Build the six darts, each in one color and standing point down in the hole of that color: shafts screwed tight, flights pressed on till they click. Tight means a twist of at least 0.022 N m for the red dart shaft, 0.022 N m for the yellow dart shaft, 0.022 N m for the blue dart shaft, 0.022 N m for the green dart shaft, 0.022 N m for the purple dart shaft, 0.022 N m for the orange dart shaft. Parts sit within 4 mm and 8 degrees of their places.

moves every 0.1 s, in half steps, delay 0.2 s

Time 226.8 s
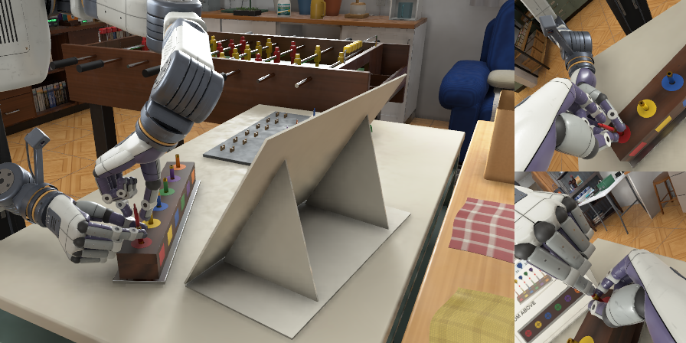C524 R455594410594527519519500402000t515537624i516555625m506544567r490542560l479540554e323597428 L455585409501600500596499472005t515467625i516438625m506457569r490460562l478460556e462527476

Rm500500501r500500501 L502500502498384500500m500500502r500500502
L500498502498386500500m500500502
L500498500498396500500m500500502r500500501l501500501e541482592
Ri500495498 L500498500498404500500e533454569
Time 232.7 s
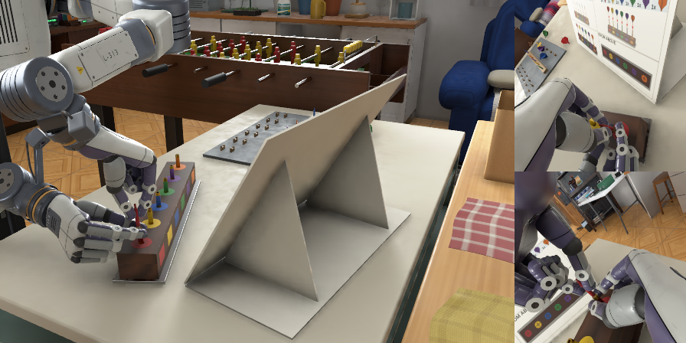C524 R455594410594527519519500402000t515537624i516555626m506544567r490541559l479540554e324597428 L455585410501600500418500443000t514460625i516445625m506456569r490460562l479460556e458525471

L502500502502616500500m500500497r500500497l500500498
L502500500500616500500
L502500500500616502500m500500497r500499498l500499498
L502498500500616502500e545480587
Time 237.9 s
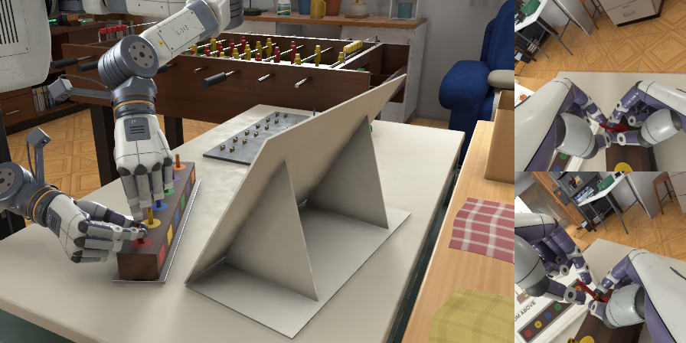C524 R455594410594527518519500402000t515537624i517554625m506544567r490541559l478540553e324597427 L455585410500600500462500593004t515467625i516440625m506457574r490460566l479461560e481519508

L500502498500384500500
L498500500502384498500
L496502501502382500500e443522412
L496502501502382500500e441488412
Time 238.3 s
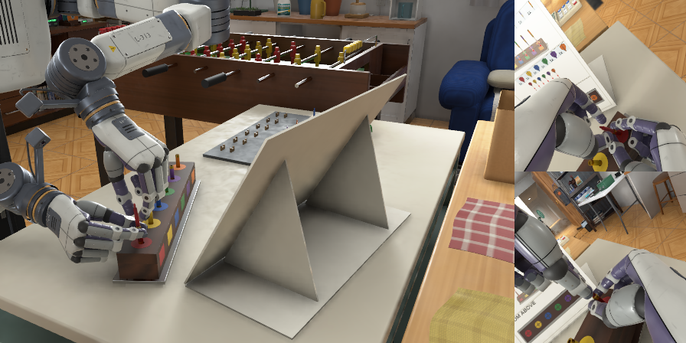C524 R455594410594527518519500402000t515537624i517554625m506544567r490541559l478540553e324597427 L455585410500600499407500537004t515467625i516440625m506457574r490460566l479461560e475524494

L496502501502382500500e439466415
L498498500502384500500e439484425
L498498500502416500500
L498500500502460502500
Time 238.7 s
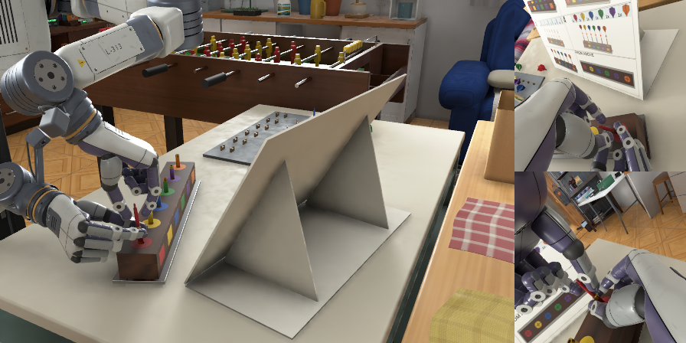C524 R455594410594527518519500402000t515537624i517554625m506544567r490541559l478540553e324597428 L455585410501600499410500457004t515467625i516440625m506457574r490460566l479461560e463524477

hold
hold
R500500500 L502500500500500500500
R502500502
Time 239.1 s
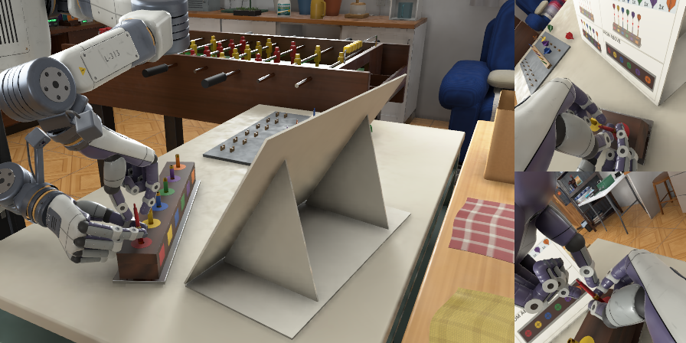C524 R455594410594527518519500402000t515537624i517554625m506544567r490541559l478540553e324597428 L455585410500600500425500433004t515467625i516440625m506457574r490460566l479461560e458525471

L502500502
hold
hold
hold
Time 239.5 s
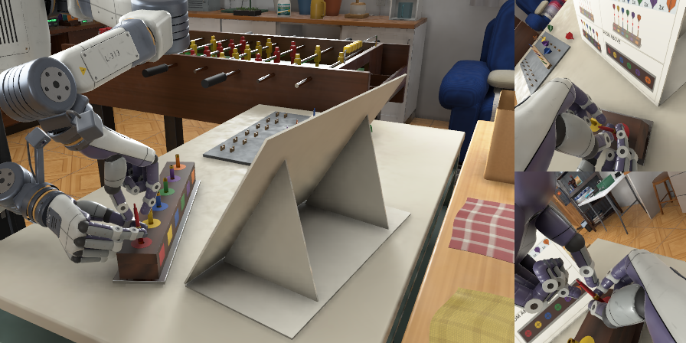C524 R455594410594527518519500402000t515537624i517554625m506544567r490541559l478540553e324597428 L455585410500600500425500433004t515467625i516440625m506457574r490460566l479461560e458525471

Rt501506498i501494498 Lt500494499i500504500
Rt501507498m500501499r500501499l500501500
Rm500501498 Lt500494500i500504500
Rt500505498l500501499 Lt500501500i500505500
Rt500504499i500496499l501500500
Rm500499501r500500501 L502500500i501505500
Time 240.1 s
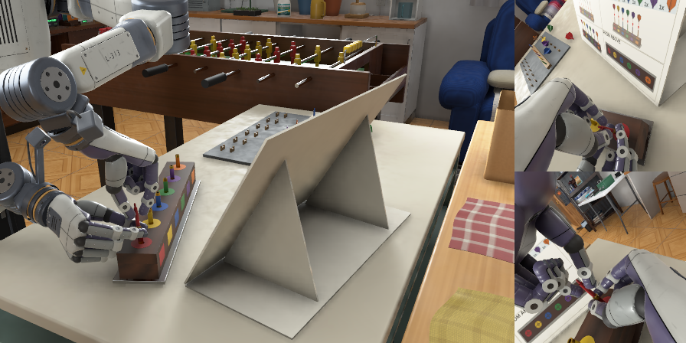C524 R455594410594527518519500402000t516538624i517554625m506544566r490542559l478541553e324597428 L455585410500600500425500433000t515464624i516443625m506457574r490460566l479461560e458525471

Lt501494499i501503499
Rt501506498i501494498 Lt501490498i501507497m500500497r500500498l500499498
Ri501493498r500500499 L500500500500526500500t501487497i501509496r500500497l501500497e512478508
Rt501506498m500501499 L502500500500570500500t501488496i501507496m500500497l501499497e532452526
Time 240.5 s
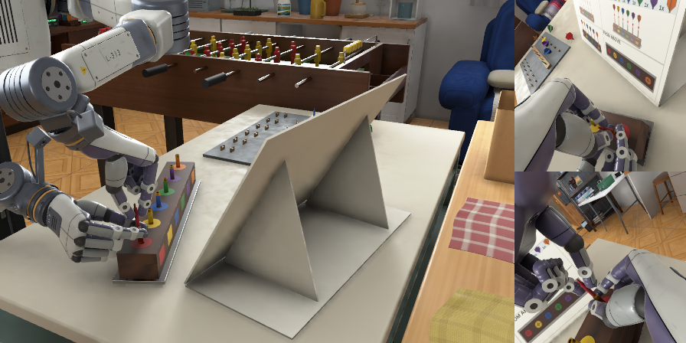C524 R455594410594527518519500402000t515538624i516555626m506544566r490542559l479541553e324597428 L455585410500600500425500433000t515465624i516446626m506457574r490460566l479461560e458525471

Rl500500499 L502500502500602500500m500500497r500500497l501499497
Ri501494498 L500500502502614500500t502488496m500500497r500500497
Rt500504499i501496499l500500501 L502500502502616500500t502490497i502508496m500500497l500500498
Rm500499501r500500501 L502500500500616500500t501491497m500500497r500500497l500500498
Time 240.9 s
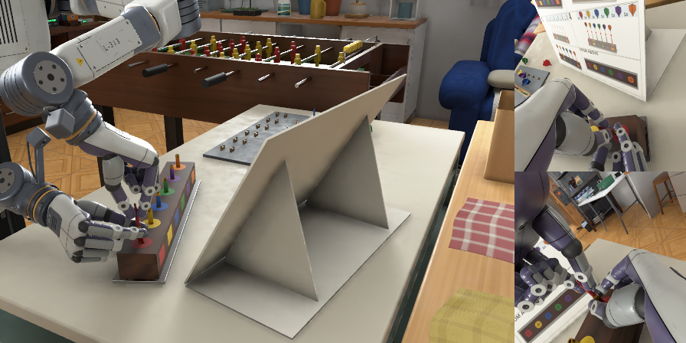C524 R455594410594527518519500402000t516538624i516554626m506544566r490542558l479541553e324597428 L455585410501600500405500469000t514463624i516447625m506457571r490460563l479460556e463518476

Rt500505499 L504500499500616500500e550472586
L502500502500616502500i501509497m500500497r500500497l500499498
L502498500500612502500e538476586
L504498499498608502500m500500497r500499498l500499498
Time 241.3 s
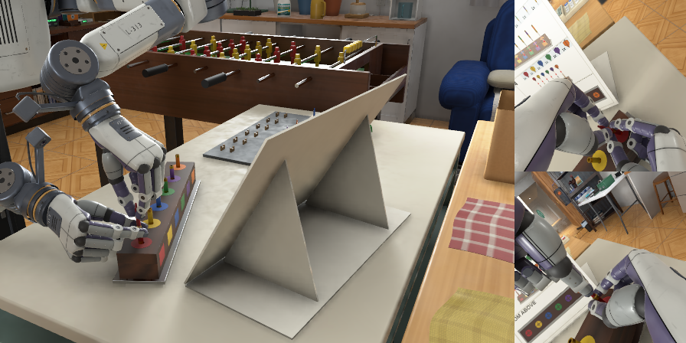C524 R455594410594527518519500402000t515537624i517555626m506544566r490542558l478541554e324597428 L455585410501600500414501550000t515462624i517447625m506456567r490460560l479460554e474512491

L504500499498598500500e516476550
Ri500495498 L504500499498582500500
Rt501506498i501494498 L504500497498566502500m500499499r499499499l500499499
Rt501505498i501495498 L504500497500558502500
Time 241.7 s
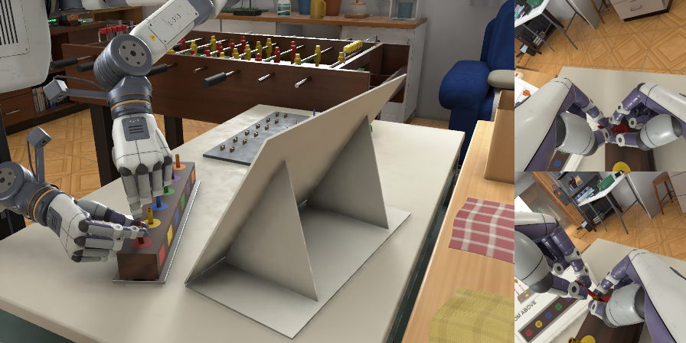C524 R455594410594528518519500402000t515537624i517554626m506544566r490542559l478541554e324597428 L455585410501600501472499596000t515462624i517446625m506456564r491459557l478459552e480508505

L505500497500558500500
Rm500500501 L503500495500556500500m500499499r500499499e506540509
L503500495500556502500e507574513
L504500499500558502500e502590508
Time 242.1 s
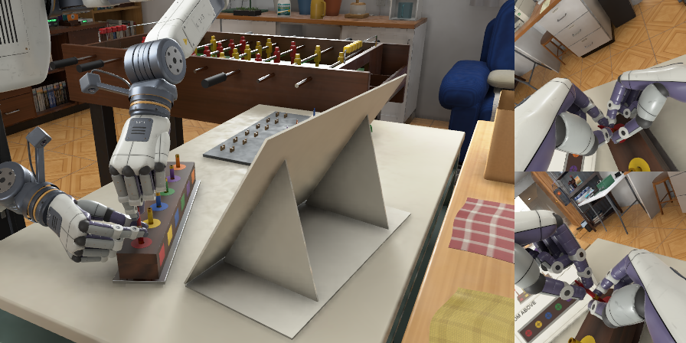C524 R455594410594528518519500402000t516537624i517554626m506544566r490542559l478541554e324597428 L455585410501600500517499598000t515462624i517446625m506455563r490458556l478458551e480505507

Rt500505499i501493498e500506498 L502500500500564502500e493594493
Ri500494498m500500499 L502500500500580502500e482586471
Ri500493498 L502502498502598502500
Rt500506498l500500499 L502500498502610502500
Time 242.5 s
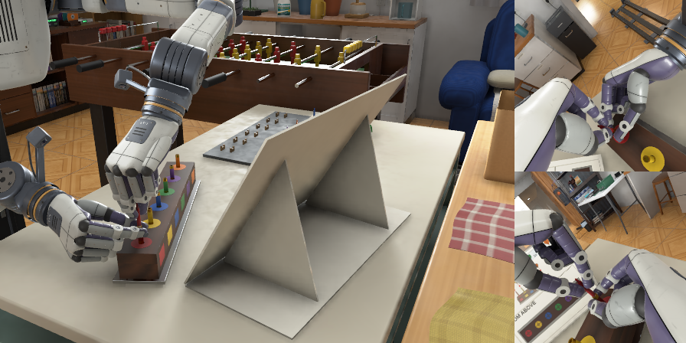C524 R455594410594528518519500402000t516538624i517555626m506544567r490542559l478541554e324596428 L455585410501600500556499583000t515462624i517446625m506455563r490458556l478458551e480521508

Rt499505498 L500500498500616500500e449500392
Rt499506498i501492497m500501499r499500500 L498500498500616500500
Rt499505498i501493497 L498498500502608500500e432478387
Rt500504499i501494498 L498498500504570499500
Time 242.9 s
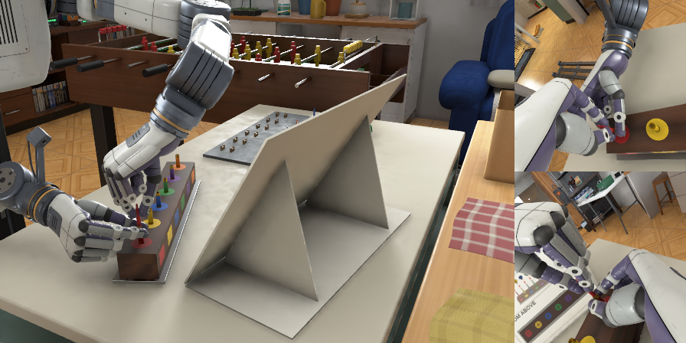C524 R455594410594528518519500402000t516538624i516555626m506544566r490542558l478541553e324597428 L455585410501600499597499522000t515461624i517446625m506455563r490458556l478458551e473529492

Ri501494498 L502498500504528499500
Rt500505498i501493498 Lt500493498i501508497r500499500
Rt500504499i501494498 Lt499496499i500505498m500501501r500500501l500501501
Rt500505498 Lt499498499i500503499
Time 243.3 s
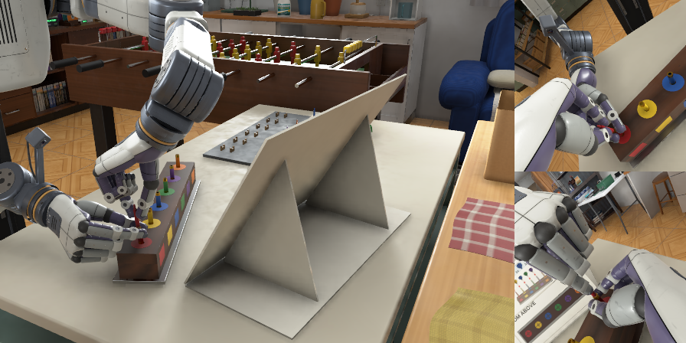C524 R455594410594527518519500402000t516538624i516555626m506545565r490541558l478541553e324597428 L455585410500600500596500471000t515461624i517446625m506455563r490458556l478458551e463526477

Ri501493497 L500498498t500499500i500501500m500500501l500500501
Ri501494498 Lt500501500i500499500m500499499r500500499l500499499
Rt499504499 Lt500503500i500498500
Ri501495499m500499501l501500501 Lt500504500i500497499
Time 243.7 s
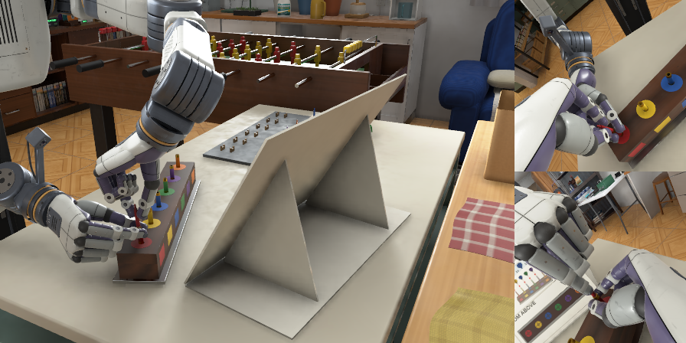C524 R455594410594527518519500402000t516538624i516554625m506545565r490541558l478541553e324597428 L455585410500600500596500471000t515462624i516445626m506455564r490458557l478459552e463526476

Ri501494498
Ri501495498
Ri501494498 Li500498500m500501501r500500501l501501501
Ri501495499r500500501 L500502500500492500500m500503504r500500503l500501503
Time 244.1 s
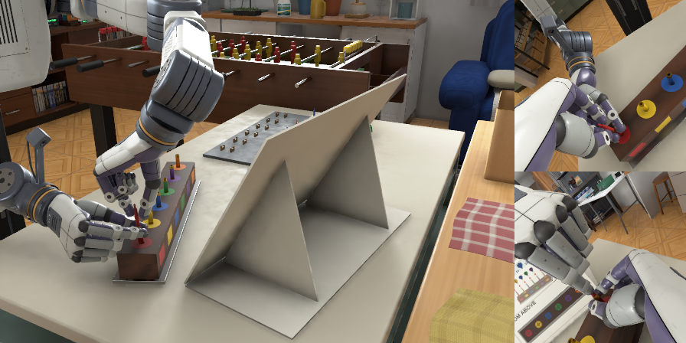C524 R455594410594527518519500402000t515538624i516554626m506544566r490542559l479541553e324597428 L455585410500600500596500471002t515465624i516442625m506454562r490458556l478458550e463526476

L502502500498454500500m500501504r500501503l500501504
L502502502498412500500t500501500i499499500m500501507r500502507l501502506e563510587
L505500503498388500500m500499505r500501504l501502505
L502498502498384500500m500500503r500500504l501501503e560498612
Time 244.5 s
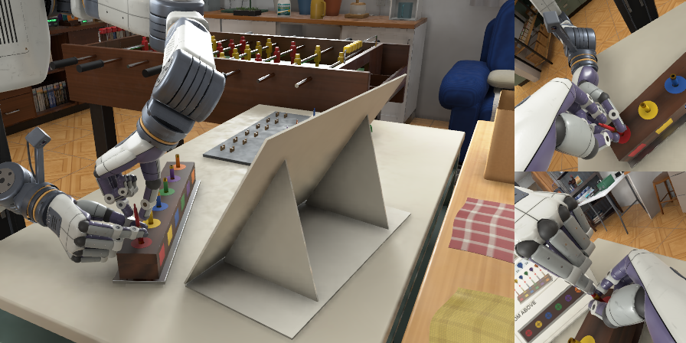C524 R455594410594527519519500402000t515538624i517554626m506544566r490541559l479541554e324597428 L455585409501600500598499483003t515466624i516440625m506457566r490458558l478459553e465527480

Rt500506498i500493497 L500498500498392500500m500500502r500500502l500500502
Rt501507498i501492497r500500499 L500498500498402502500m500500502r500501503l500500502e535466579
Rt501508498m500501499r500501499l500500499 L500500500498410502500r500500502e526448556
Rt500507498i501493498 L500500502498422500500m500500502r500500502
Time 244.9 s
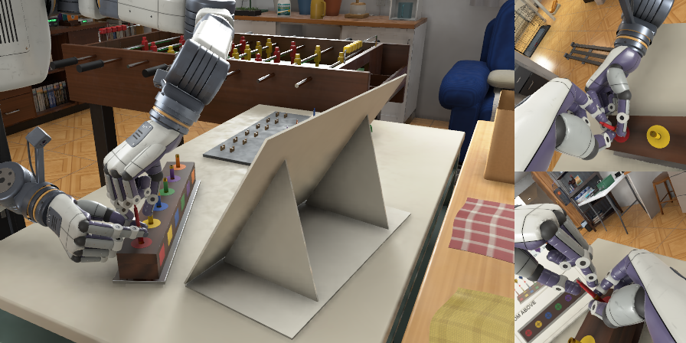C524 R455594410594528518519500402000t515538624i517554626m506544566r490541559l479541554e324597428 L456585410502600500587498550004t515467624i515439625m506456570r490459563l479461557e477527501

Rt500507498r500501499 L500500502498432500500m500500502
Rm500500499 L500498502498434500500
Rt500506498 L500500500498434500500m500500502e503476505
Rt500505499i501494498 L498500500498434500500
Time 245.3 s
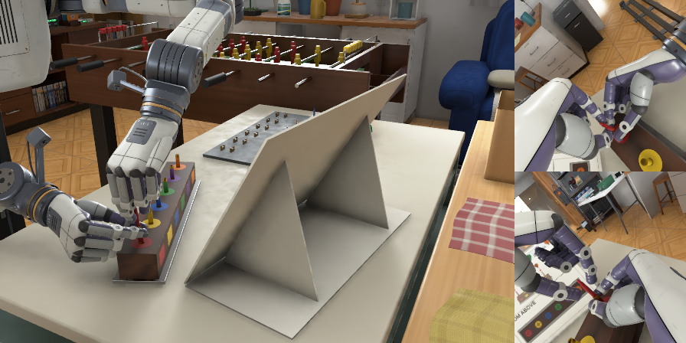C524 R455594410594528518519500402000t515538624i516554626m506545566r490542558l478541553e324597428 L456585410501600501538499593004t515467624i515439625m507456573r490459566l478461559e481516509

Rm500500501r500499500 L500500500500432500500
Rr500499501l501500501 L502500500500426500500
L500500498500412500500
L500500500498396500500
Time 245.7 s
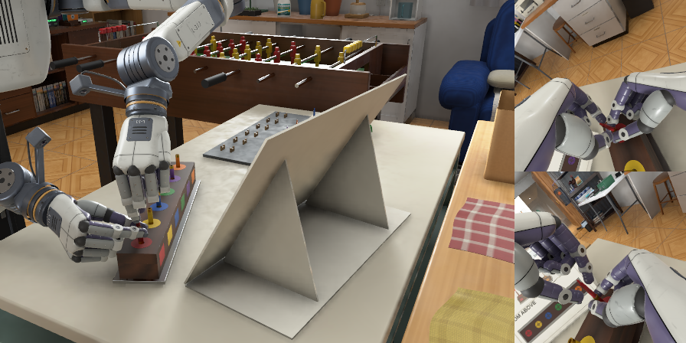C524 R455594410594527518519500402000t515538625i516554626m506545565r490542558l478541553e324597428 L456585410501600500492500600004t515467624i515439625m507456575r490459566l478461559e481514509

Rt501506498m500499501 L500498500498386498500e473524430
L500502500500384498500
L500502498502384500500e452524406
Rt500505498 L498502500502382502500
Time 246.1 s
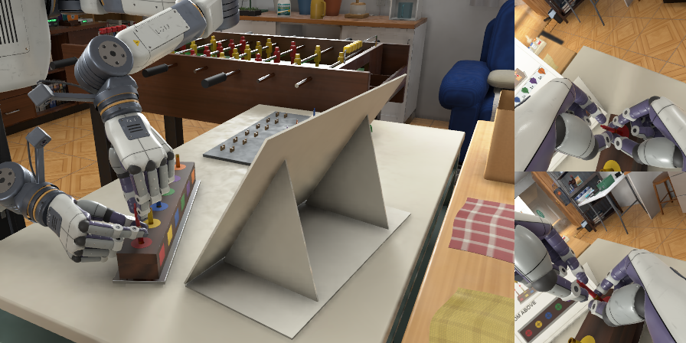C524 R455594410594527518519500402000t515538625i516554626m506544566r490541559l479541554e324597428 L456585410500600499430501571004t515467624i515439625m507456575r490459566l478461559e478519500

L498500502502380500500e441520412
L496502503502382500500e440492416
Rt500506498 L498500500502382500500e439490425
Rt500505498 L498500500502394502500
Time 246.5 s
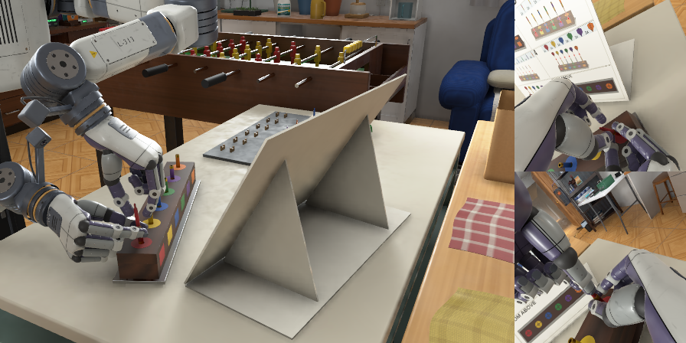C524 R455594410594528518519500402000t515538624i516554626m506544567r490541559l479541554e324597428 L456585410500600499400500497004t515467624i515439625m507456575r490459566l478461559e468524483

Rt500505499 L498502500502438502500
hold
Rt500507498
Rt501506498m500501499
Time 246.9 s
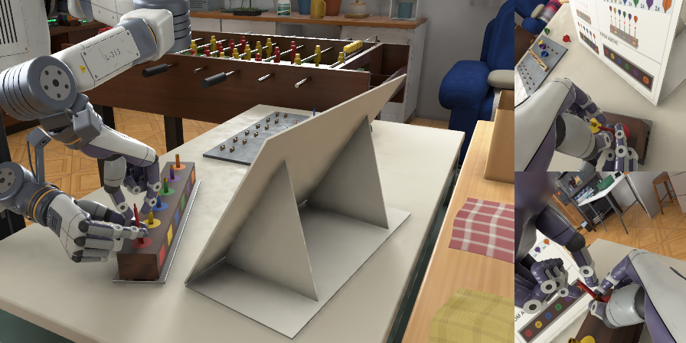C524 R455594410594527518519500402000t515537624i516554626m506544567r490541559l479541554e324597428 L455585410500600500425500434004t515467624i515439625m507456575r490459566l478461559e458525471

L500500500
Rm500501500
R502502500t500506498m500500501
Rt500505498
hold
Rt500507498i501493497
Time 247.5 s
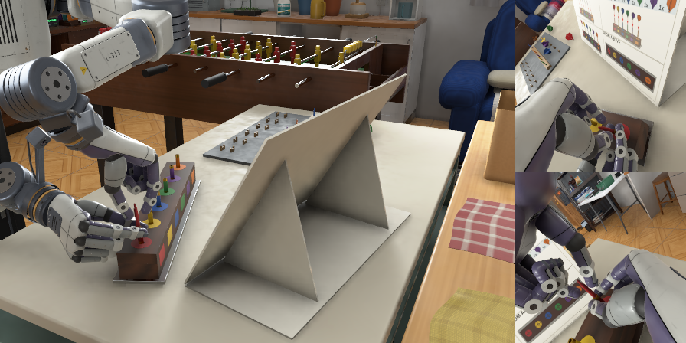C524 R455594410594528518519500402000t515538624i516554626m506545566r490541559l479541554e324597428 L455585410501600500425500434004t515467624i515439625m507456575r490459566l478461559e458525471

Ri501492497m500500499r500501500l500500499
Rt500505499i501495499
Rt500501500i500499500m500500499r500501500l501500500
Rt500498500i500502500m500500501r500499500l500500501
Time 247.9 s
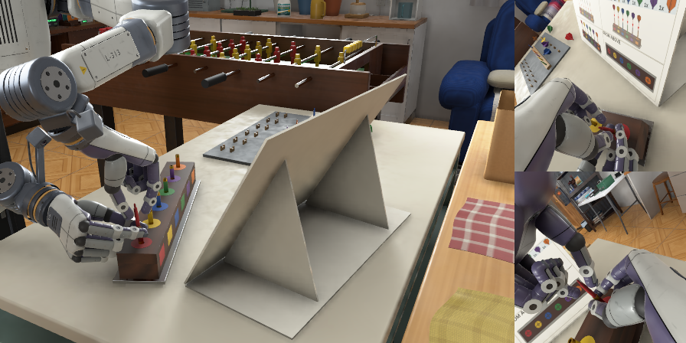C524 R455594410594528518519500402000t515538624i516553625m506544567r490541559l479541554e324597428 L455585410501600500425500434004t515467624i515439625m507456575r490459566l478461559e458525471

Rt500496500i499504500m500500501
Rt500493499i499509499m500500502r500499501
Rt500493500i499509500m500500502r500499503l500500502
Rt500497500i499506500m500500502r500498504l500500503
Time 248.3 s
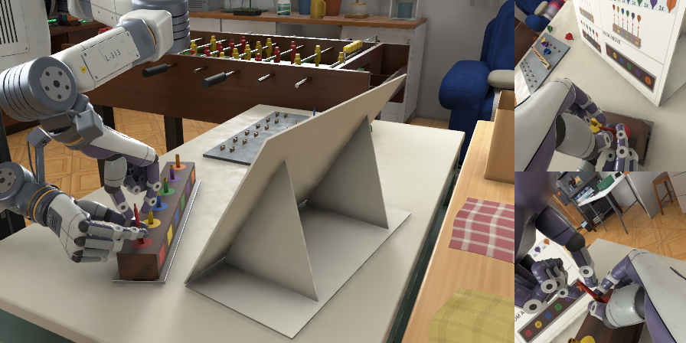C524 R455594410594528518519500402000t515536624i516555626m507544567r490541559l478541554e324597428 L455585410501600500425500434004t515467624i515439625m507456575r490459566l478461559e458525471

R504500499m500500502r500500508
R504500499m500500502
Rm500500502r500502507l500500502
Rm500500502l501498503 L502502500
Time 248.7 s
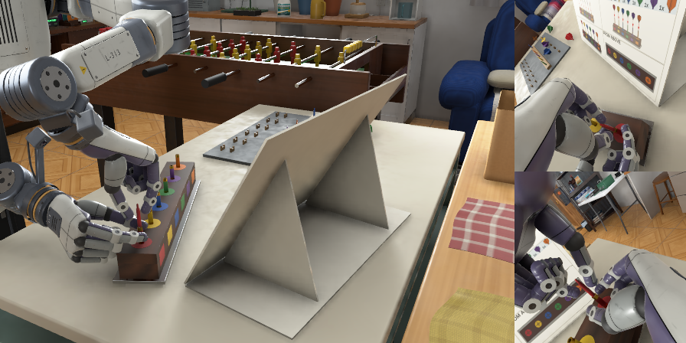C524 R455594410594528518519500402009t515530624i515563626m507544569r490539562l478541556e324597428 L455585411501600500425500434004t515467624i515439625m507456575r490459566l478461559e458525471

Rm500500502r500502504
Rm500500502
R504500499r499501501
R500500498m499500502r499501501
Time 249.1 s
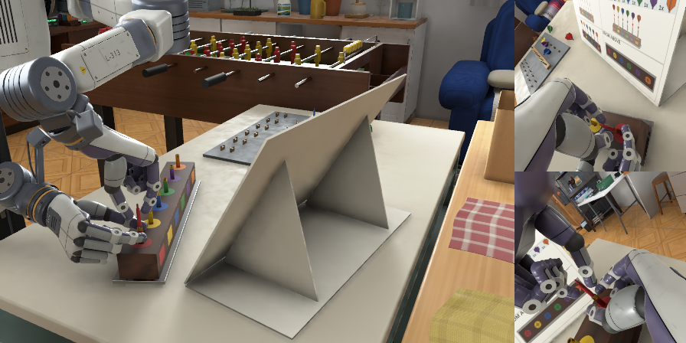C524 R455594410594528518519500402008t515531624i515564626m507544572r490540568l479539560e324597428 L455585410501600500425500434004t515467624i515439625m507456575r490459566l478461559e458525471

R497500496
Rm500499501r500501500
Rr500500498
hold
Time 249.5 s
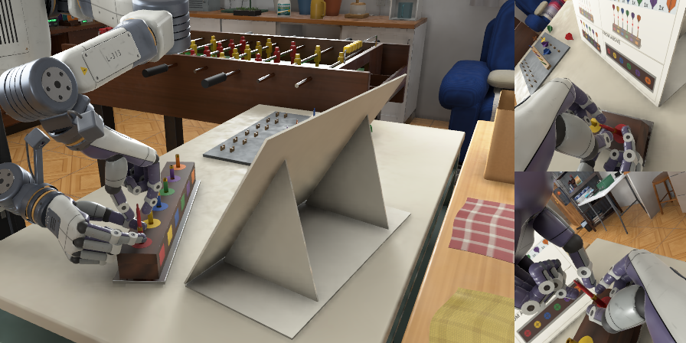C524 R454594410594527518519500402008t515531624i515564626m506544574r489541570l479539560e323597428 L455585411500600500425500434004t515467624i515439625m507456575r490459566l478461559e458525471

hold
Rt500504500i501494500r500499498
hold
Rt500504500i501494500
Rt500504500i501494500
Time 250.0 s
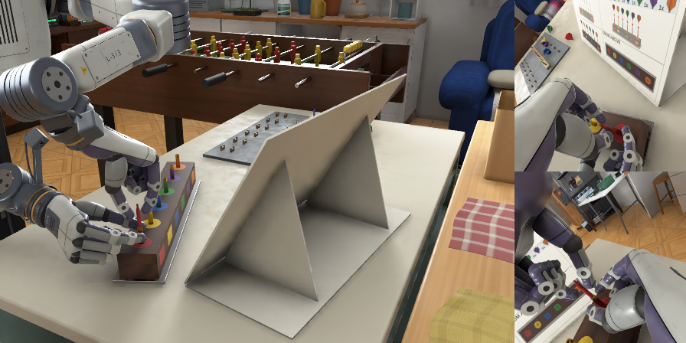C524 R454594410594527519519500402007t515531624i515563626m507543574r490541568l479539560e323597428 L455585411501600500425500434004t515467624i515439625m507456575r490459566l478461559e458525471

Rt500504500i501494500
Rt500504500i501494499
Rt500503499
Rt501507497i501492496m500500498r500500497l500501498
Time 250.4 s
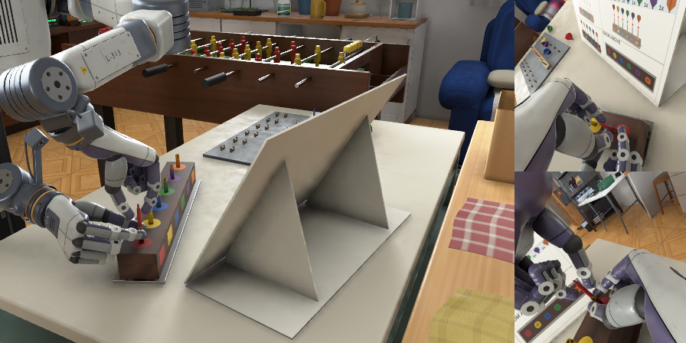C524 R454594410594527519519500402000t515535625i516556626m507543574r490540566l479539560e323597428 L455585411501600500425500434004t515467624i515439625m507456575r490459566l478461559e458525471

Rt501511496i501490496m500500497l501500497
Rm500500497r500500497
Rt501511497i502490497m500500497r500500497l501501497
Rm500500497r500500497l501501497
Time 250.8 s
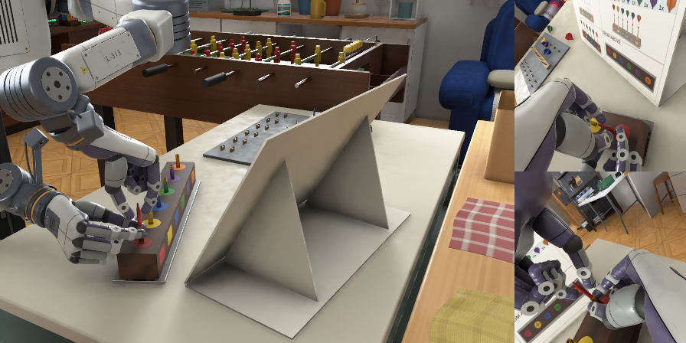C524 R454594410594527519519500402000t515536624i516554625m507543572r490541564l479539558e323597428 L455585411501600500425500434004t515467624i515439625m507456575r490459566l478461559e458525471

Rm500500497
Ri501489496m500500497r500500497l500500498
hold
Rm500500497r500501497l500500498 Lt500496500i500504500
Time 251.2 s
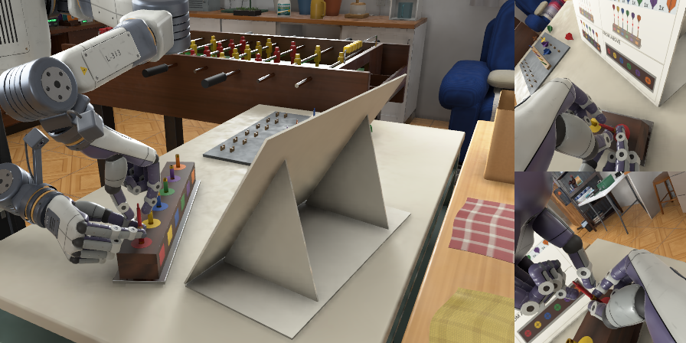C524 R454594410594527519519500402000t515536624i517554626m507543569r490540561l479540555e323597428 L455585411501600500425500434004t515467624i515439625m507456575r490459566l478461559e458525471

hold
Rm500500497r500501498l500501498 Lt500496500
Lt500496500i500504500
Rm500501498r500501498 Lt500496500i500504500
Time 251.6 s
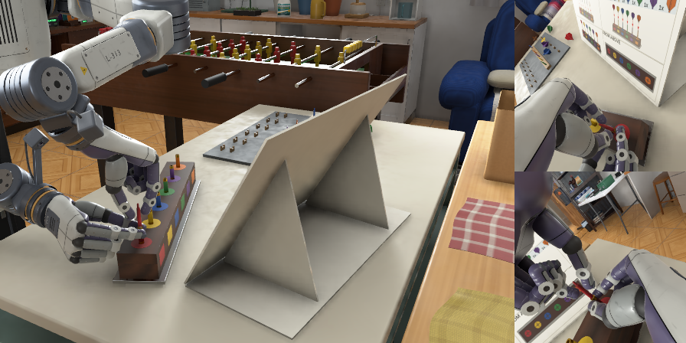C524 R454594410594527519519500402000t515536624i516554626m507544566r490541558l479540552e323597428 L455585411501600500425500434000t515464624i516442625m507456575r490459566l478461559e458525471

Lt500496500i500505500
Lt500498499i500503499
Lt501494497i501507497m500500498r500500498l501500499
Lt502491496i502510495m500500497r500500497l501500497
